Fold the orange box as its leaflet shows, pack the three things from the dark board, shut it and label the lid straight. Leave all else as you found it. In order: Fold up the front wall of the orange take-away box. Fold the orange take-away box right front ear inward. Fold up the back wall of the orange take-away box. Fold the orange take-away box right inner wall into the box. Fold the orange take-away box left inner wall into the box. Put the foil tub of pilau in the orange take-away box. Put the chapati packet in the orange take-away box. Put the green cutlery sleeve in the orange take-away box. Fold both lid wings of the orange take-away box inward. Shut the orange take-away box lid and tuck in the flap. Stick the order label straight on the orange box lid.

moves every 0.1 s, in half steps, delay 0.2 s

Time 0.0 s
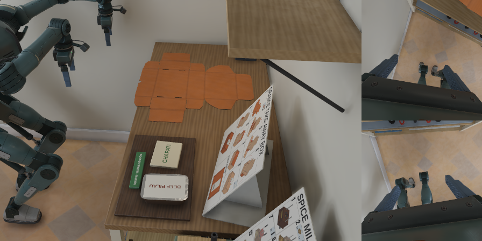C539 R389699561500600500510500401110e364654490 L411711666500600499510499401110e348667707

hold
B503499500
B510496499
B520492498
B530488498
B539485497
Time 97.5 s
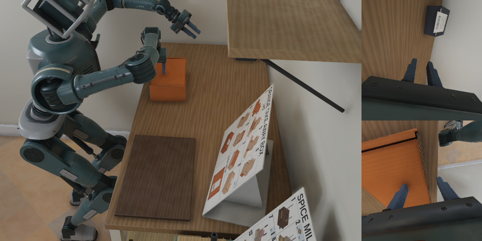C539 R471716601499597525400500496066e467657512 L523704666580559485557419485025e407671697

R543490450490426491500 L551510519507466480500
R543490448491424489500 L551508519507466480500
R545490448491424489500 L549508519509466480500e557506473
R545492448489422489500e499498490 L549508519509466480500
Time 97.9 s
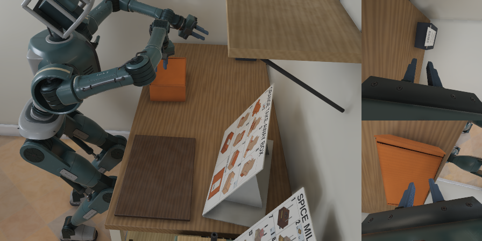C539 R479708592495598518412504452030e467658508 L534706669588547508548413492025e417672694

R545492448489424489500 L547508516507468480500
R545490450491426489500 L545512514507468482500e567492453
R540492456490432491500 L541510514507470484500e569454440
R536494460492438492500 L537502516507474484500e565454435
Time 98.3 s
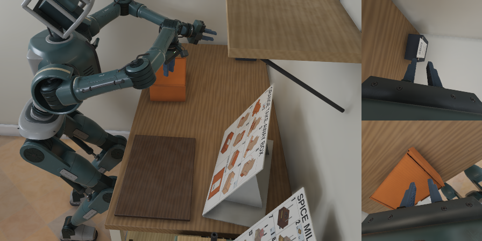C539 R489706581495600507452504412030e467658505 L544708673588534532537407497025e429674688

R528494467494450494500 L527500513507480488500e547480450
R515496483496474498500 L514502507502488494500e523494473
hold
R500500502
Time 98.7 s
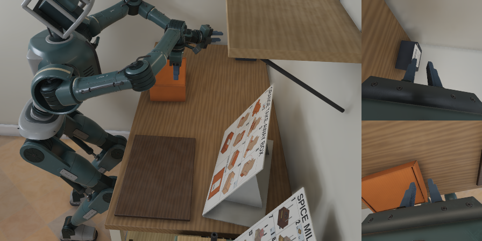C539 R497704571499600500498500400030e467659503 L553710676583522551526404498025e444667675

hold
L508510502
L527536511e525516475
L543554516e538524460
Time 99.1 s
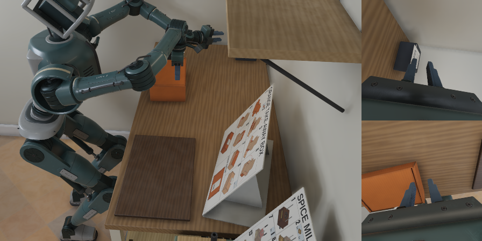C539 R497704572499600500498500400030e467658503 L552710676583521552526403499025e444667675

L545544518
L541522516
L539506516
L535500514
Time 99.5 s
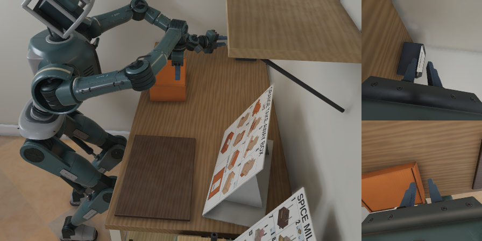C539 R497704572499600500498500400030e467658503 L561719679583522552526403499025e451673667

L520498507
hold
L500498500
L500498500500500498475
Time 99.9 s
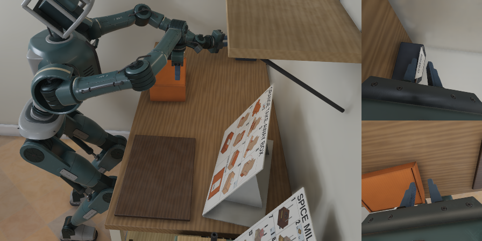C539 R497704572499600500498500400030e467658503 L567719682583522552526404499025e453675663

hold
hold
hold
hold
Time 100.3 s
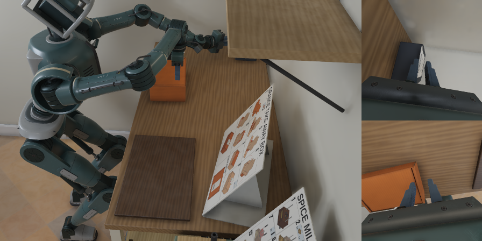C539 R497704572499600500498500400030e467658503 L567719682583521552525403499008e453676663

hold
hold
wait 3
L502480502
L500458500
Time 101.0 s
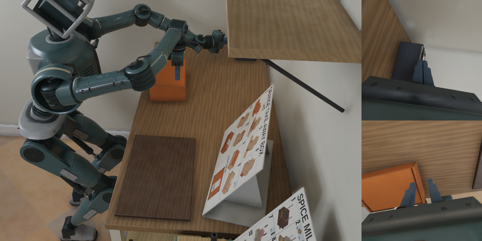C539 R497704572499600500498500400030e467658503 L567719682583521552525403499000e453676663

L488440497
L470434490
L443438473
L418446454
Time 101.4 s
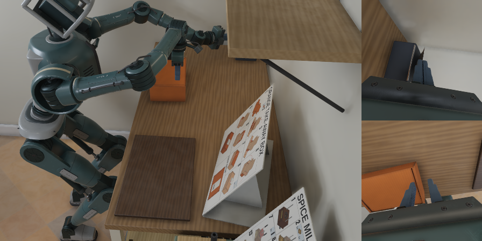C539 R497704572499600500498500400030e467658503 L565710681583521552525403499000e450668667

L409466437500498500500
L410486425
L410498415
L408502415500498500500
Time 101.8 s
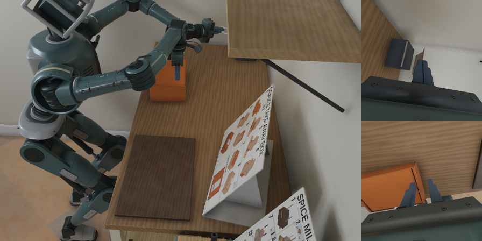C539 R497704572499600500498500400030e467658503 L551700672583521552525403499000e442661675

L410504413
L412504413500496500500
L410502413
L410504413e526480461
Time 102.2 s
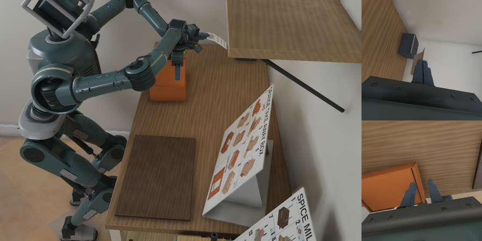C539 R497704572499600500498500400030e467658503 L529700652582521553525403499000e440658676

L410504415500498498500e533478450
L410504413e539484440
L412504413500496500500e542468418
R500500506 L410504411e540446390
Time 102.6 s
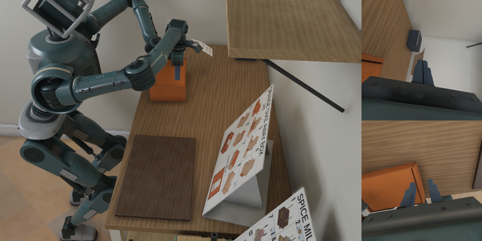C539 R497704572499600500498500400030e467658503 L510700633582520554525403499000e446654667

R498498538 L411502411e529434365
R496498574 L410504413500496500500e514428345
R495496592 L410504415e495432333
R495496592 L416502420500496498500e482448347
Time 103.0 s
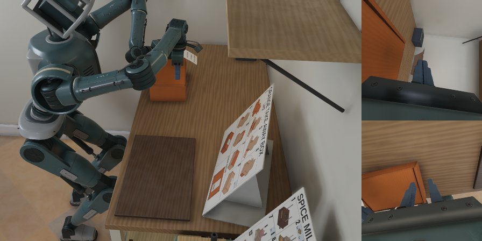C539 R497704577499600500498500400030e467658511 L491700615581520555525403499000e452641640

R497496592 L445502449e483472403
R497498588
R497500556 L498504498
R499500520
